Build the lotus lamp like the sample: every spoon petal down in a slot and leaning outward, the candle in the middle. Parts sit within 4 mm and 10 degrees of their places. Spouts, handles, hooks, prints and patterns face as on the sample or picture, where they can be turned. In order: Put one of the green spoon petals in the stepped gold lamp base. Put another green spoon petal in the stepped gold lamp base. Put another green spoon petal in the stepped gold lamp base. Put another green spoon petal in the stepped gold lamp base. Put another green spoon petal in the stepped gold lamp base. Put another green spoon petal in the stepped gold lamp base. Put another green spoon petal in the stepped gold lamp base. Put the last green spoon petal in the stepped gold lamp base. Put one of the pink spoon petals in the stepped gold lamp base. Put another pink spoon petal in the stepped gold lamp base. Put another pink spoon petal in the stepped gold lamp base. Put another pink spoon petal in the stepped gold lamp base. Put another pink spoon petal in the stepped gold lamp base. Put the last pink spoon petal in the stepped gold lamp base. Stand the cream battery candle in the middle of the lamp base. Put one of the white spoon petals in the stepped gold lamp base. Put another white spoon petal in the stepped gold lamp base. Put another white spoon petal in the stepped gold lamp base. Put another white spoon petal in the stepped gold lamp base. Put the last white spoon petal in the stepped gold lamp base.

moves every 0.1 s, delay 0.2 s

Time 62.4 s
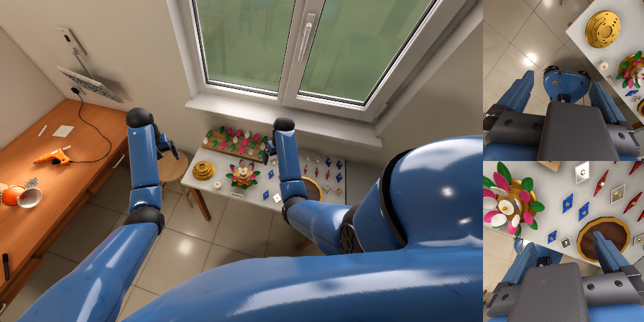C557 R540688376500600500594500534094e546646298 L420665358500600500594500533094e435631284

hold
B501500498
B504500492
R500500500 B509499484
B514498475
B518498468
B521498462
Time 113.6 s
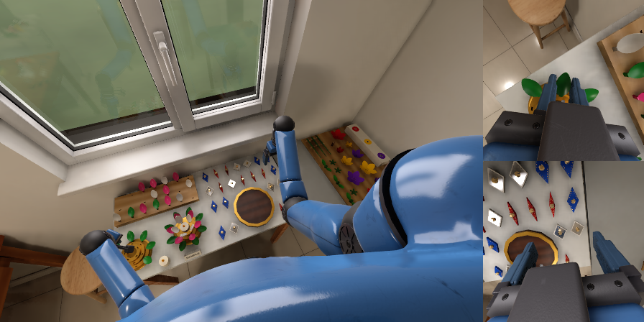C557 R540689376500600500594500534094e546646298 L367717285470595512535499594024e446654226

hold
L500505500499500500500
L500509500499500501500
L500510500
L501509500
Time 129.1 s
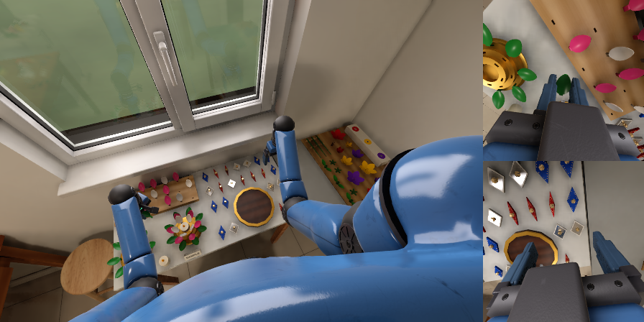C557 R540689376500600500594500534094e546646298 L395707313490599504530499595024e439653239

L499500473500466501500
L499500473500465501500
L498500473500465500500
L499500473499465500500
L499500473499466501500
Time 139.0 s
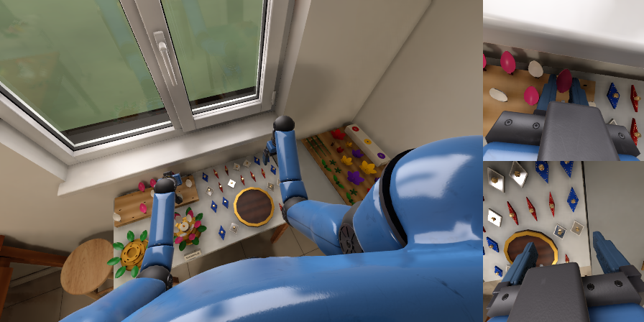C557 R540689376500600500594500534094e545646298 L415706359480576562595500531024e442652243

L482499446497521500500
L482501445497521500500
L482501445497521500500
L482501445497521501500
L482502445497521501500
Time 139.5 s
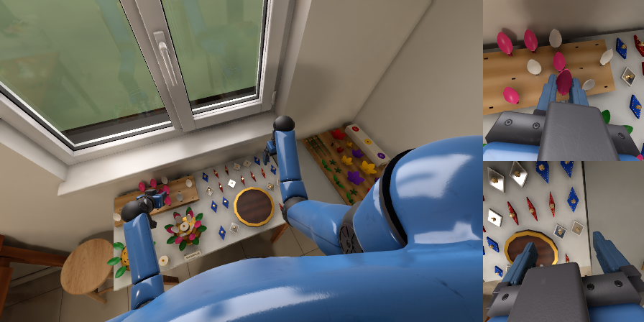C557 R540689376500600500594500534094e546646298 L407704332503579561600501495024e446654226

L482502445497521501500
L482502444497522502500
L482504446497521502500
L485512457497516501500
L489520470498511500500
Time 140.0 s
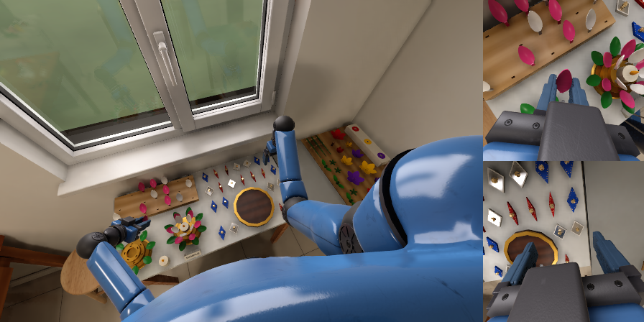C557 R540689376500600500594500534094e546646298 L397704301523582552590502456024e448654224

L494520484498506500500
L498515495
L500508499
hold
hold
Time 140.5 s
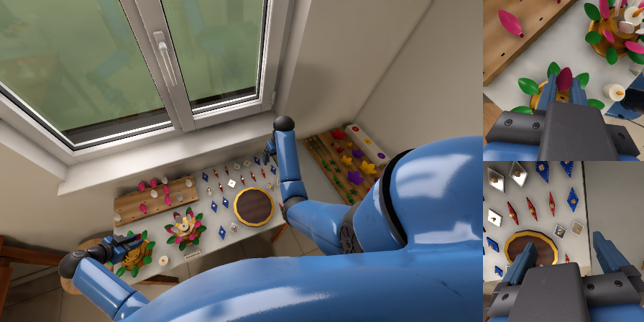C557 R540689376500600500594500534094e546646298 L394712290530583546582501443024e446654225

L500499499496501503500
L499499499492501505500
L499500500490500505500
L499500500490500505500
hold
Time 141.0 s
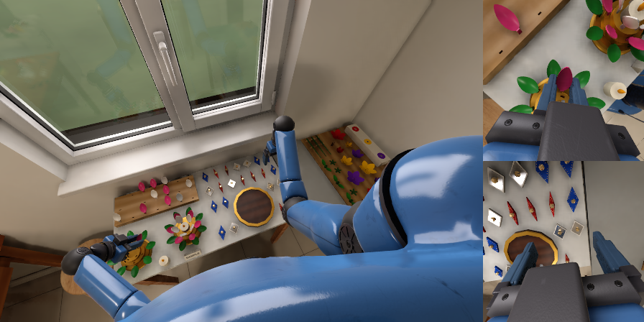C557 R540689376500600500594500534094e546646298 L393712289526588539582501443024e446654226

hold
L500500499500500500500
hold
L500501500
L501505500499500500500
L501508500
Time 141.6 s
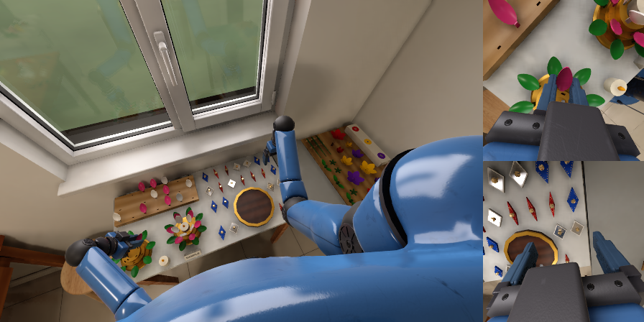C557 R540689376500600500594500534094e546646298 L393712289523592532582500443024e446654226

L500509500
L500509500
L500509499
L500507499
L500506499
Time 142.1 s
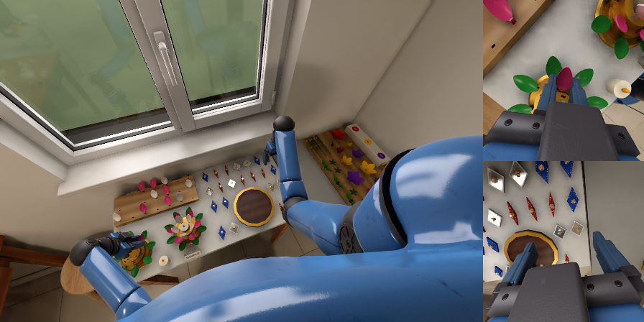C557 R540689376500600500594500534094e546646298 L393717289523592532582499443024e445654226

L499504498
hold
hold
L498497498500500500500
L499492498501500499500
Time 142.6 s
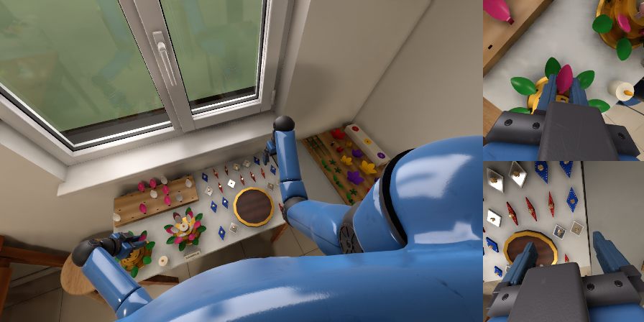C557 R540689376500600500594500534094e545646298 L393718289523592532582499442024e445654226

L500492500506500495500
L501494500511500492500
L500495500513500490500
L500495501513500490500
L500496501512500492500
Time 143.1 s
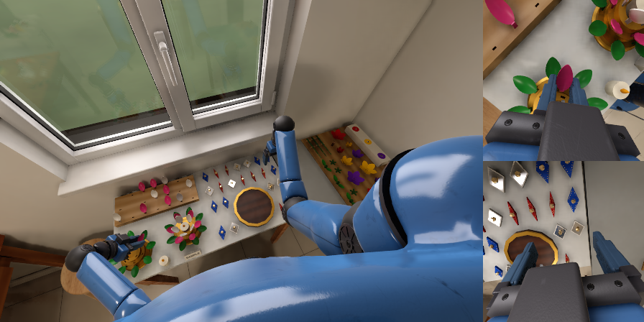C557 R540689376500600500594500534094e546646298 L393715289531585543582499442024e444654226

L500497500510500493500
L500498499
L500499500502500499500
L500499500
hold
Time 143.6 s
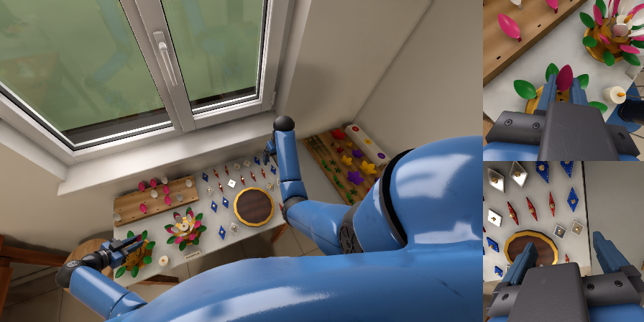C557 R540689376500600500594500534094e546646298 L393714289541572556581499442024e442654227

L500500500499500500500
L500503500498500502500
L499506499497500504500
L500507499497500503500
L500507500497500502500
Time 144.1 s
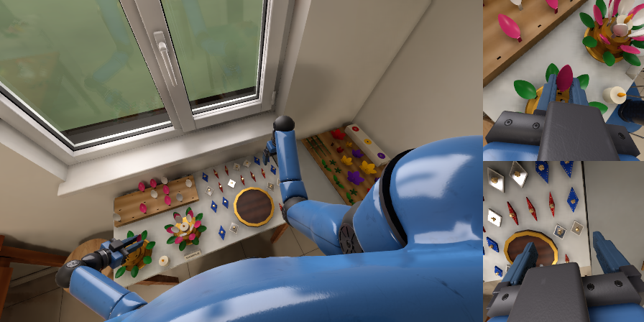C557 R540689376500600500594500534094e546646298 L393714289539574555582499442024e442654227

L500506500
L500505500
L500505499
hold
hold
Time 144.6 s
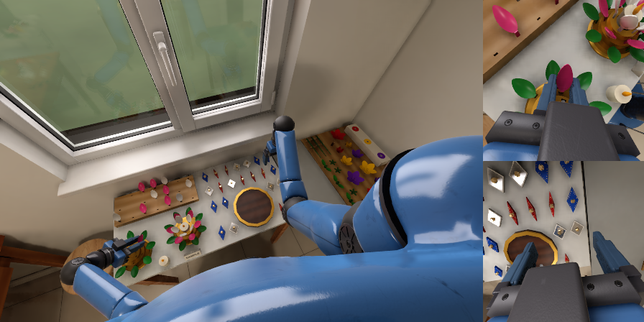C557 R540689376500600500594500534094e545646298 L393718289538576552582500442024e442654227

hold
hold
hold
L500501499
L500504499
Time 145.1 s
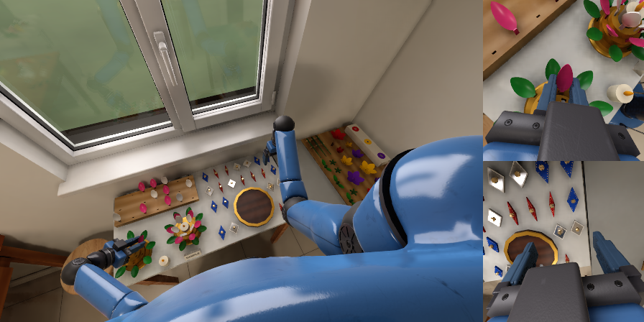C557 R540689376500600500594500534094e545646298 L393718289537576552582500442024e442654227

L499505500
L499503500
L500501500
hold
hold
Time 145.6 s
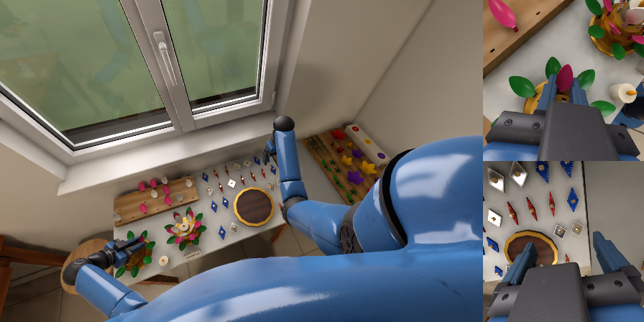C557 R540689376500600500594500534094e546646298 L393720289537576552582500442024e442654227

L500500500500500500513
hold
hold
hold
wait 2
L500495500
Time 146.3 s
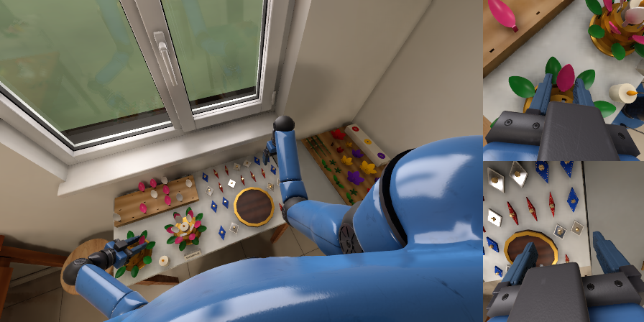C557 R540689376500600500594500534094e546646298 L393720289537576552582500442037e442654227

L500487500500499500500
L498478509500495501500
L493471524499489501500
L489476539498483501500
L485488551497478501500
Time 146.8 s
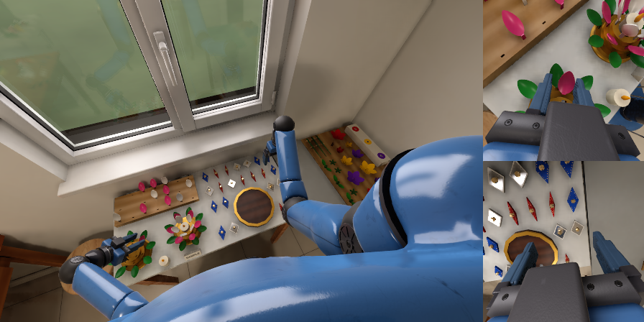C557 R540689376500600500594500534094e546646298 L392711294532577555586500449037e443654227

L483497557497475501500
L482500558497473501500
L482500557497473501500
L482500557497473500500
L483501555497474500500
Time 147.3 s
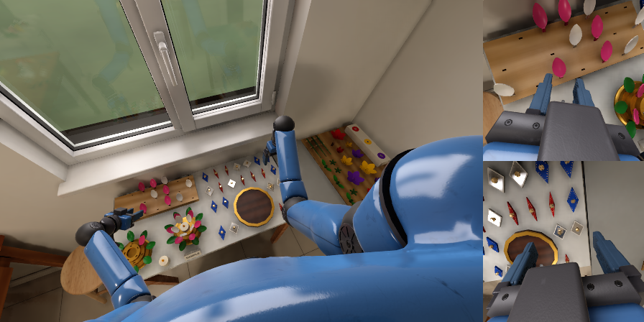C557 R540689376500600500594500534094e546646298 L382708324504582558600500494037e437653235

L484501553497475500500
L488504542498480500500
L493509524499488500500
L496509510499494500500
L498504502
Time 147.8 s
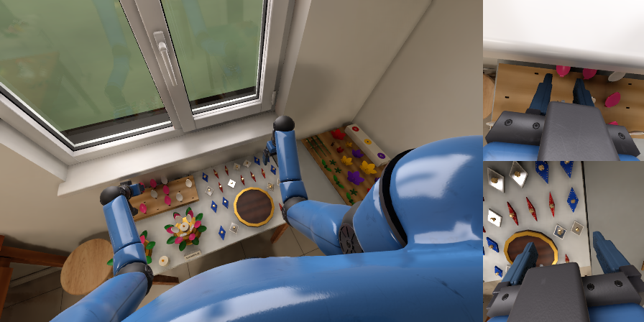C557 R540689376500600500594500534094e546646298 L375710348482584551594500533037e429648252

hold
hold
hold
L500507500
L500515502
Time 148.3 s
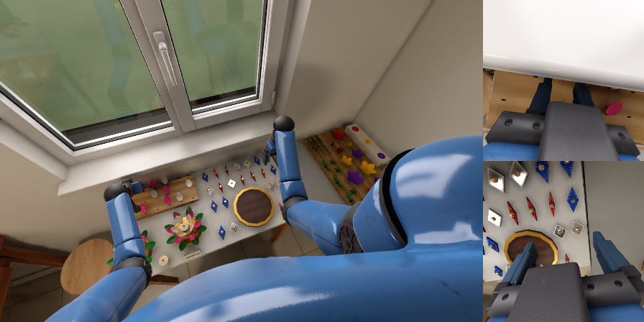C557 R540689376500600500594500534094e546646298 L375711349481584550594500535037e428647254

L499517505
L497517509500500500497
L496515510
L497512508
L499506504
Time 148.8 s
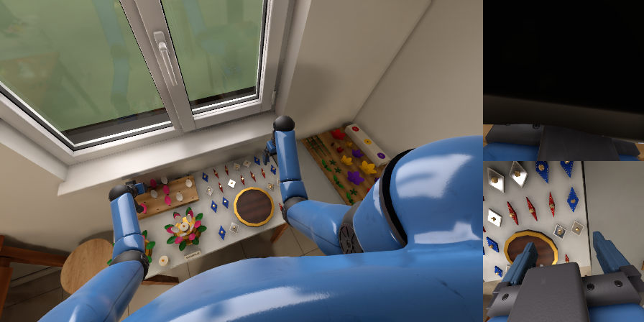C557 R540689376500600500594500534094e546646298 L373720353482584550594500534037e425644259

L500501501500500500497
hold
L500499500500500500497
hold
L500500500500500500497
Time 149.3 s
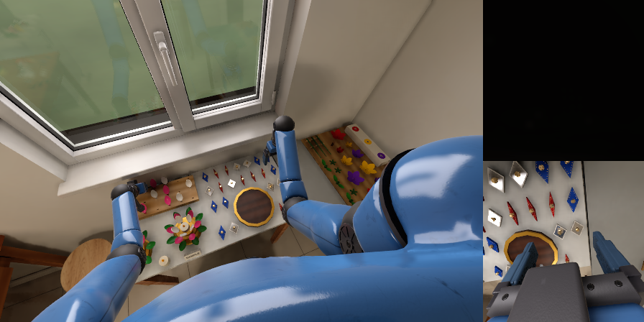C557 R540689376500600500594500534094e546646298 L373722354482585550594500534029e424643261

hold
hold
hold
L500497500503500500497
L500494499506500502500
L501490497510500504500
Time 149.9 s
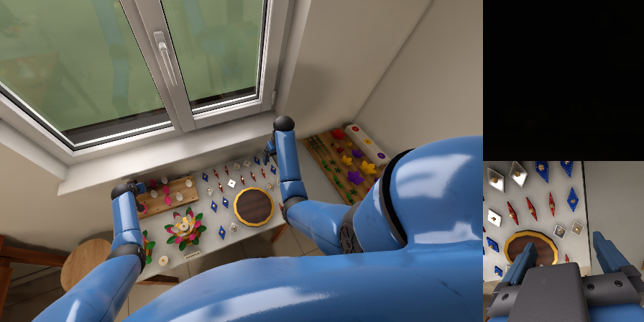C557 R540689376500600500594500534094e546646298 L373722354482584551594500534027e424644261

L502485495512500504497
L504476488508500503500
L505470480503498501500
L503477469500491500500
L499488458499483500500
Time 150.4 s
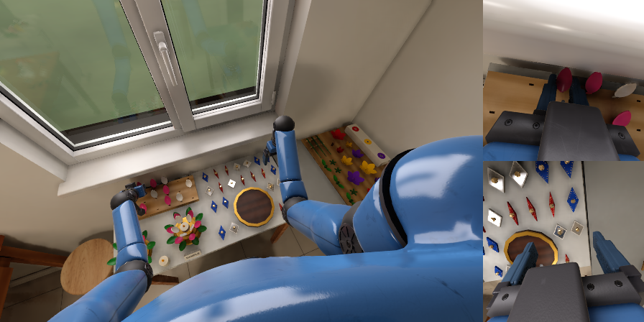C557 R540689376500600500594500534094e546646298 L375713350477574563594500535024e432650247

L496496446498475499500
L495500436497469498500
L495502431497467498500
L495502431497467498500
L495501431497466497500
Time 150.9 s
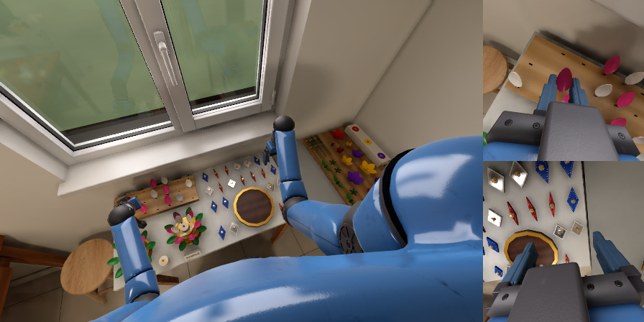C557 R540689376500600500594500534094e546646298 L374708322456577546571500570024e445654227

L496502431498466497500
L497503436498469498500
L498505444498473498500
L499509465499483499500
L499512486
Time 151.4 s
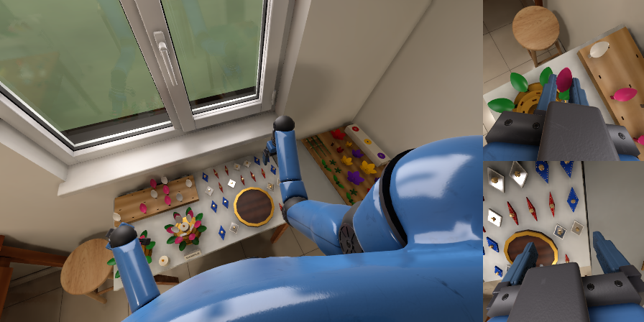C557 R540689376500600500594500534094e546646298 L372709286442581512520500598024e454653215

L499509497499498500500
hold
L500501500
hold
hold
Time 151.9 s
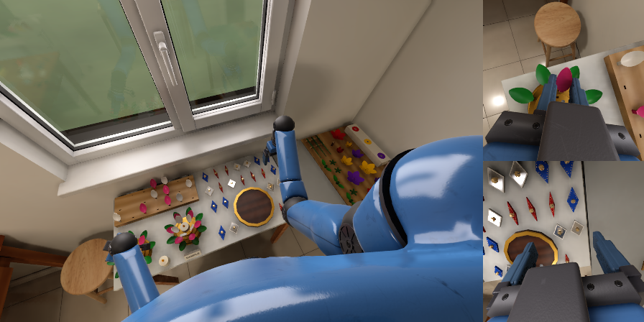C557 R540689376500600500594500534094e546646298 L372712280442581504509501600024e455653215

L500503499500500502500
L500506499500500504500
L500507500500500504500
L500507500500500503500
L500507500
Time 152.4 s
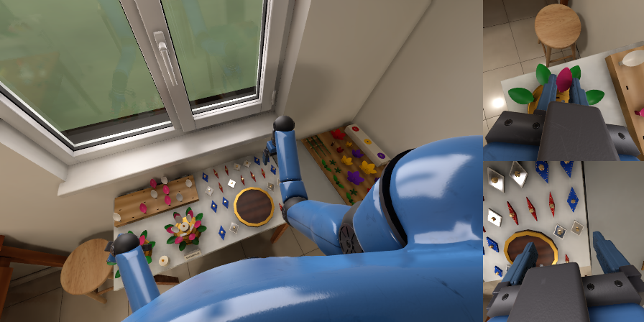C557 R540689376500600500594500534094e546646298 L372714279439579504509501600024e455653214

L501507500
L500507500
L500506500
hold
hold
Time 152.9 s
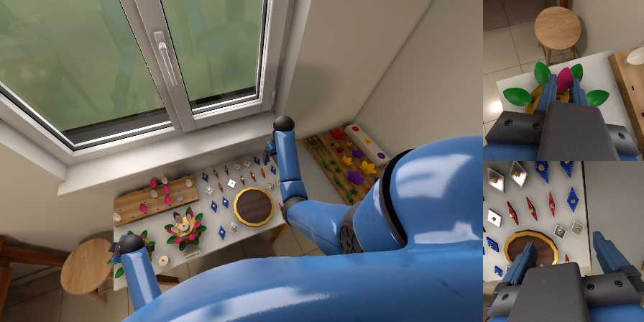C557 R540689376500600500594500534094e546646298 L372718279437578504509502600024e454653214

hold
L500500500501500500513
hold
L500500499500500500500
hold
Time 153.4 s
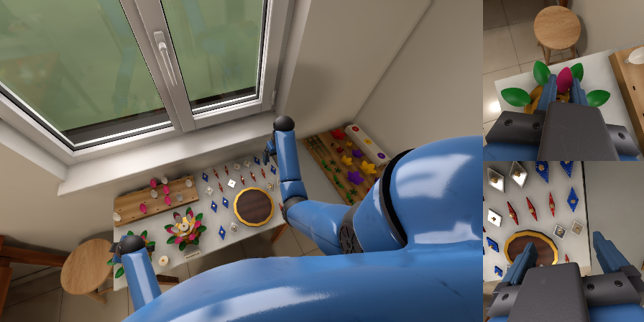C557 R540689376500600500594500534094e546646298 L372719279437578505509501600024e454653214

hold
hold
L500495501
L500487501
L502478509500504500500
L505471523500510499500
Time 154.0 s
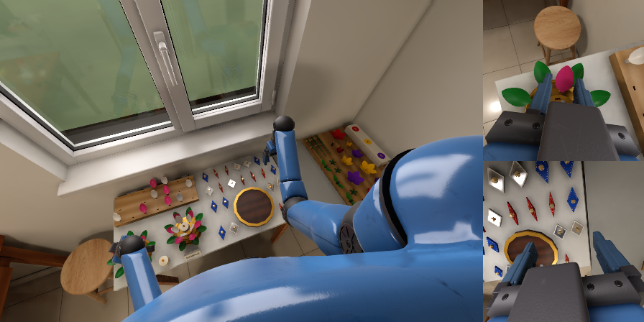C557 R540689376500600500594500534094e546646298 L372717280437578505509501600037e455653214

L508475539500517498500
L510487553499522498500
L512497559499525498500
L513500561499526497500
L513501560499526497500
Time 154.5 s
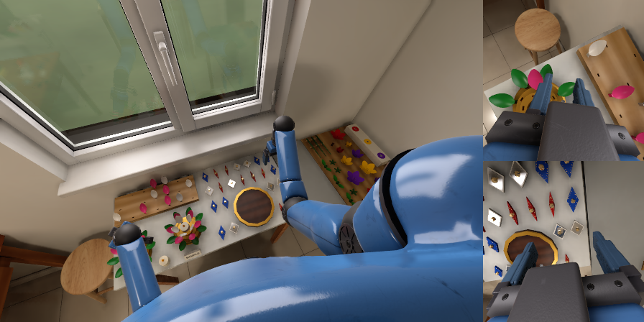C557 R540689376500600500594500534094e545646298 L376707299443579521537501593037e449654220

L514500560499526498500
L514500559499526498500
L514500559499526497500
L514501558499526498500
L514502554498525498500
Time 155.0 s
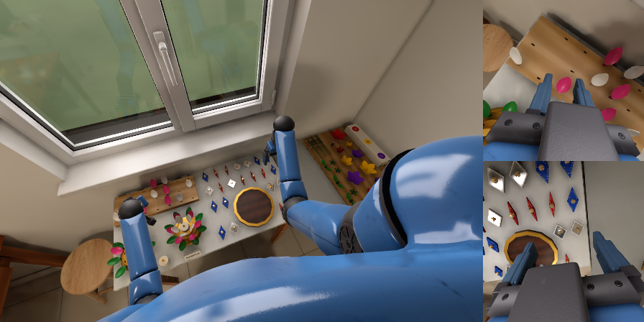C557 R540689376500600500594500534094e545646298 L383707333463583543577501564037e440653239

L510506541498519498500
L505511522500510499500
L502511507500504500500
L501505501
hold
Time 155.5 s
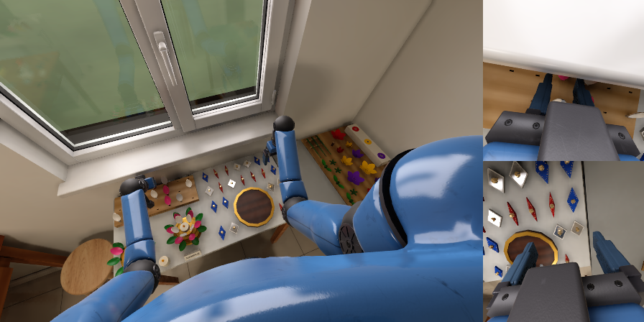C557 R540689376500600500594500534094e546646298 L388711354481584550594500535037e433648253

hold
hold
L499507500
L499515501
L498517505
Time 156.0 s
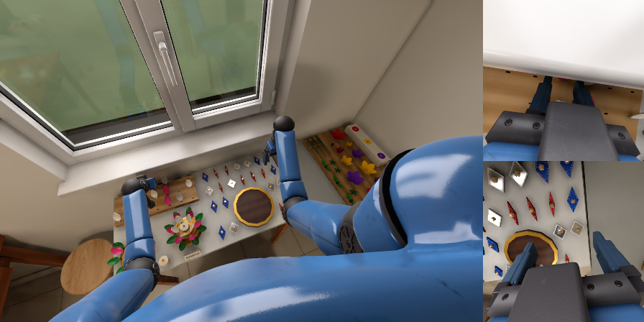C557 R540689376500600500594500534094e546646298 L388712354481584550594500534037e433648254

L497516509500500499497
L496515510
L497513509500500500500
L498507505
L500501501500500500497
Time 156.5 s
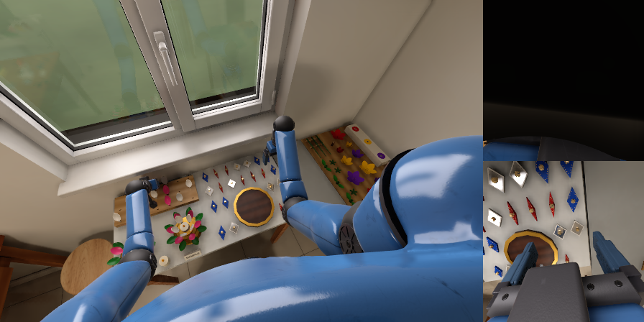C557 R540689376500600500594500534094e546646298 L387721358482585550594500534034e429645261

hold
L500499499500500500497
hold
L500499500500500500497
hold
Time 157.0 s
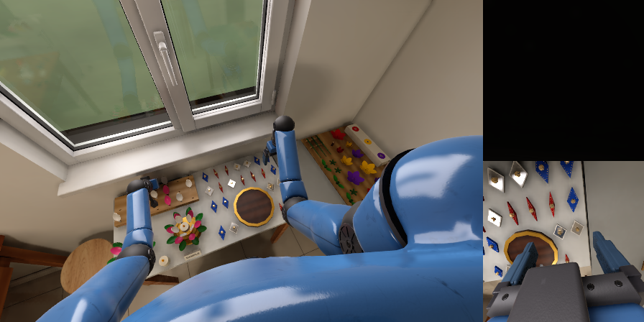C557 R540689376500600500594500534094e545646298 L387722359482585550594500534029e429644262

L500500500500500500497
hold
hold
L500497499503500501500
L501494499507500502497
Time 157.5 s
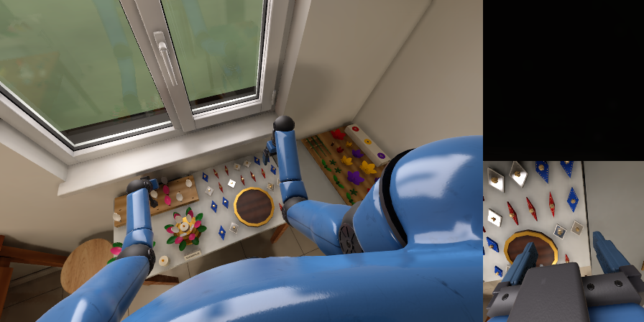C557 R540689376500600500594500534094e546646298 L387722359482585550594500534026e429645262

L501490497510500504500
L501485495512500505500
L504476488508500503500
L507468482503500501500
L506463482501499500500
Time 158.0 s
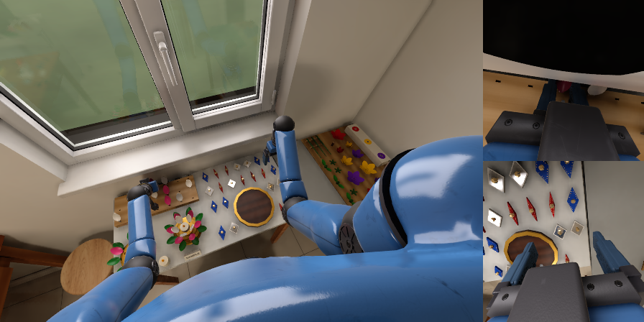C557 R540689376500600500594500534094e546646298 L387716357477575562594500534024e435650250

L504461483500497500500
L499462474499488500500
L495468462498477499500
L491481455498469499500
L489493453499464499500
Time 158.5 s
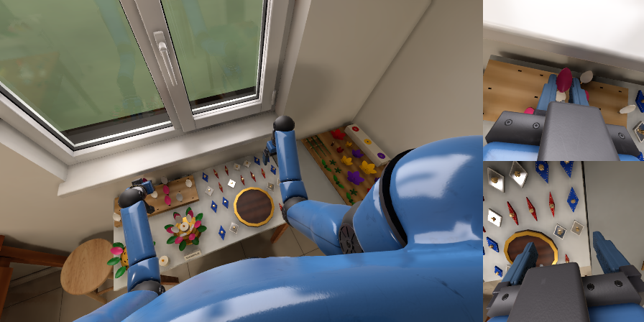C557 R540689376500600500594500534094e546646298 L389696344469574559589500546024e442653235

L489499452499462499500
L488501452499462498500
L489501452499463498500
L490501451498462498500
L491501451499462498500
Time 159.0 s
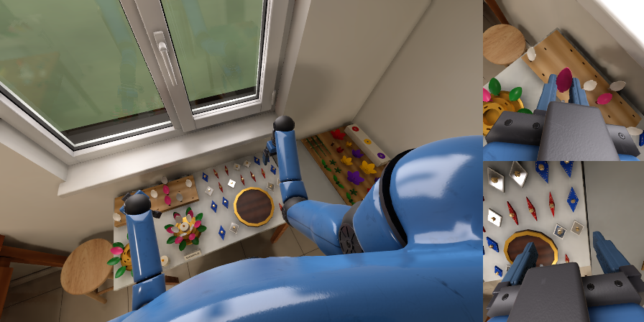C557 R540689376500600500594500534094e545646298 L384692321443577531547499589024e445654229

L492500451499462499500
L494501450499462498500
L494501451500462498500
L495501452500463498500
L496503453500463498500
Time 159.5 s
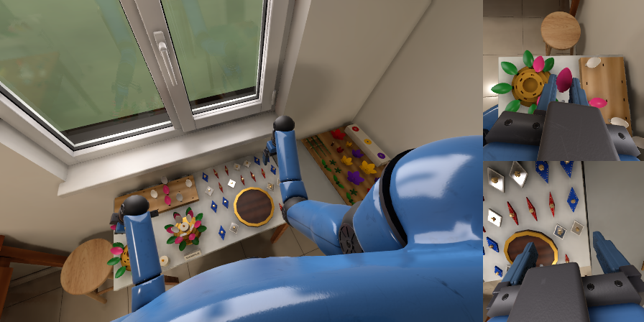C557 R540689376500600500594500534094e545646298 L380693291442579483471499596024e445654228

L496512455500464499500
L497523461500469499500
L499533476500481499500
L500539491500492500500
L500532498
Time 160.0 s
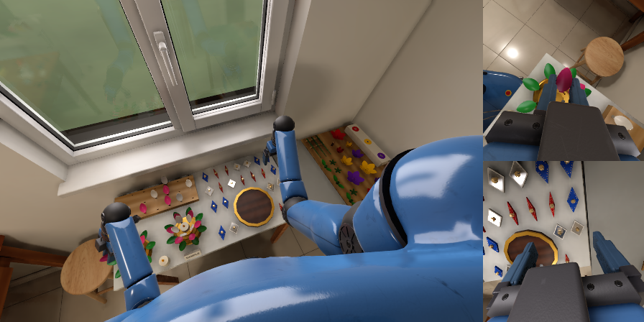C557 R540689376500600500594500534094e546646298 L378700268465581453420500560024e444654229

L500520500
L500510501
hold
hold
L501499499
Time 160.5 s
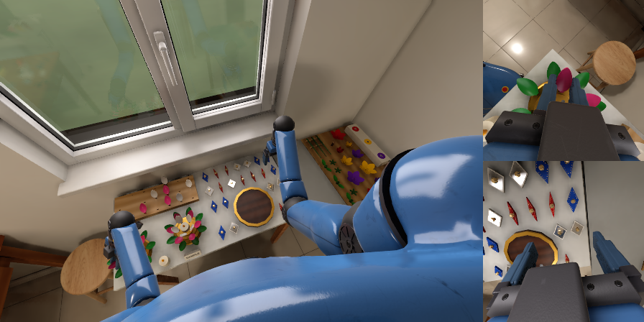C557 R540689376500600500594500534094e546646298 L378713267466581452418500557024e443654230

hold
L500500500
L499504500499500500500
L499508500498500500500
L500509500
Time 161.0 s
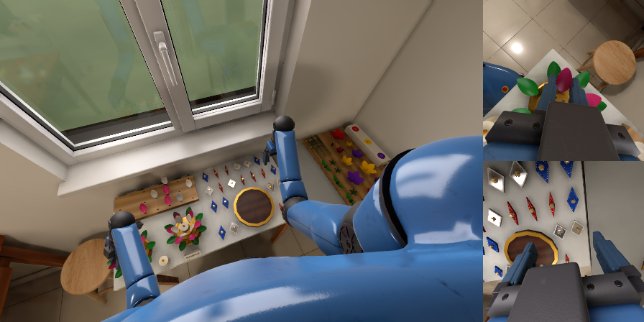C557 R540689376500600500594500534094e546646298 L378713267466581452418500558024e443654231

L500509500
L500508500
L500507500
L500504500
L500501500
